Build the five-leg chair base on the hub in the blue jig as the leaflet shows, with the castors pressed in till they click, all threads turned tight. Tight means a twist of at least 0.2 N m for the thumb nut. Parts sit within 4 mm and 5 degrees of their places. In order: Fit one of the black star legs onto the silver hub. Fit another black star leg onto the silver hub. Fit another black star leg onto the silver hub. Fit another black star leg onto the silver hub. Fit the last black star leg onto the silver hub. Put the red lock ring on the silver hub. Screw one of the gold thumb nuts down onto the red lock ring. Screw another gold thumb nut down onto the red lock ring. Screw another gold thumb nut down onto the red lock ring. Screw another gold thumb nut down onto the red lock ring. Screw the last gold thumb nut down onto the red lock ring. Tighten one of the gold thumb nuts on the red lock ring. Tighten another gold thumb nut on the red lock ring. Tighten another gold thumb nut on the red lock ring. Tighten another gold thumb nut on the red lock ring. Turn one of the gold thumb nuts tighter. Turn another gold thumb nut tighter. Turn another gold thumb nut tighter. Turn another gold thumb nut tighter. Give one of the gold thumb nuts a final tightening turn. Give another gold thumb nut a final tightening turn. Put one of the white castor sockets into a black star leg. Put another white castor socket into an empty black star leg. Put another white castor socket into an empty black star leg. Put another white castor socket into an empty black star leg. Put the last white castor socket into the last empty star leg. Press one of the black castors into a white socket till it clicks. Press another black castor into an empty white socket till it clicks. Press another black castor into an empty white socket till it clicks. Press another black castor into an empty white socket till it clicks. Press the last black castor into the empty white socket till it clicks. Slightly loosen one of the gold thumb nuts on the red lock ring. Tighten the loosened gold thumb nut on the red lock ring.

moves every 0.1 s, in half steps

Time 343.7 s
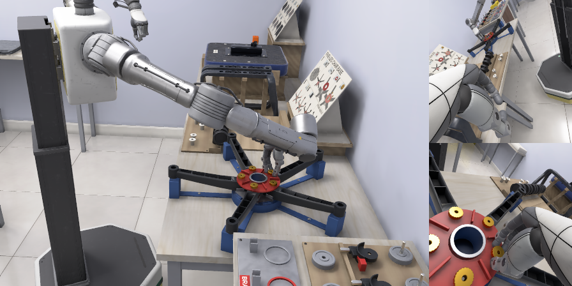C527 R557680563499600499462501592016t516533634i526565636m506566635r488546560e502600509 L411625779500600500447500585004t517464622i519434624m507453580r489457571e335551752

R499502497502614496500t501516495m500495498
R499502497502610496500t501516495
R499502497504586497500t501516495
R499502497504558497500t501516496
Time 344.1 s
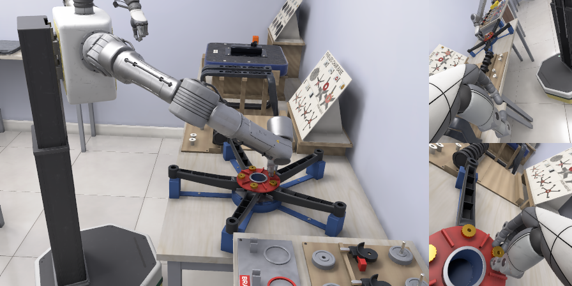C527 R557680563499600499525501597016t516533634i526565636m506566635r488546560e491593495 L411625779500600500447500585004t517464622i519434624m507453580r489457571e335551752

R499502497502530496500t501516496
R499500497499510497500t501516495
Rt501516495
Rt501516495
Rt500512497i498493498m500496499
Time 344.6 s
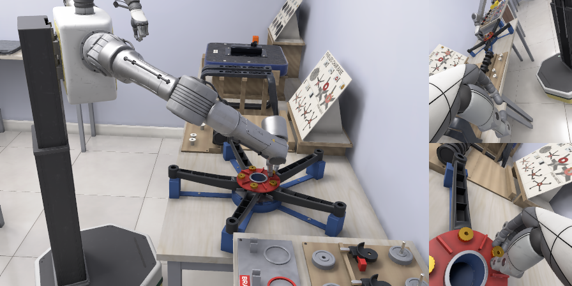C527 R557680563500600500538500592016t516533634i526566636m506566635r488546560e490590493 L411625779500600500447500585004t517464622i519434624m507453580r489457571e336551752

Rt500504499i499498499m500499499
R499498497t500499500i500501500m500500499
R499496497m500501500
R499494497500496500500t500499500
R498488499500474500500t500499500i500501500m500501500
R498486499500446500500t500497500i500502500m500503500
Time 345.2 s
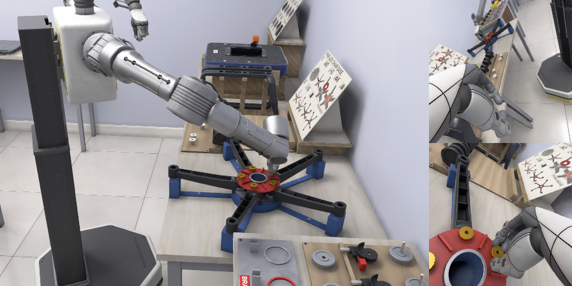C527 R557679562500600500531500595021t515532635i527568636m506568635r488546560e490591494 L411625779500600500447500585004t517464622i519434624m507453580r489457571e335551752

R500490500500418500500t499496500i499506499m500505500r500499503
R501496498500400500500t500498500i499504500m500505500r500499505
R500498500499394502500i499502500m500502500r500499507
R499498502499390502500r501499506
